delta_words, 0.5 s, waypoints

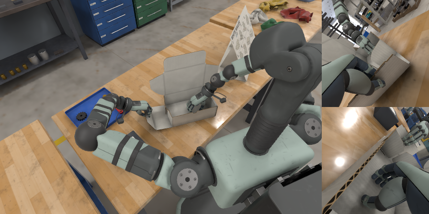R 135 799 644, -1 100 1, -97 0 -24, 37, tips 12 17 104, 18 68 105, 3 67 105, -11 68 102. L -119 750 586, 26 96 7, -93 27 -24, 0, tips 13 -34 104, 18 -44 106, 4 -44 105, -10 -44 103. Base. Camera 814, -5 76 65, 100 7 0

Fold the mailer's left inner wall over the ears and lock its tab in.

R right 5 down 12 tipright 1 open 4t500495501i500499500m500500500r500499500 L right 50 up 40 away 14 tipnear 5 tipleft 21t505469482i498520490m500508495r501506497 B500500500
